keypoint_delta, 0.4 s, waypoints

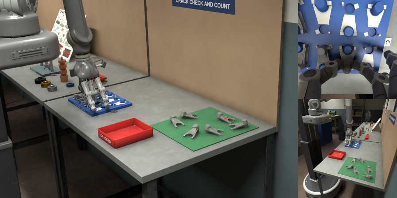R -287 615 1715, 5 100 -1, 54 -4 -84, 18, tips 0 -23 176, 30 96 176, 0 19 177, -30 102 174. Base. Camera 652, -2 34 94, 100 5 0

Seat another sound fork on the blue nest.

R500502500497500505503500495t500496500i500500500m500503500r500500501 B500500500
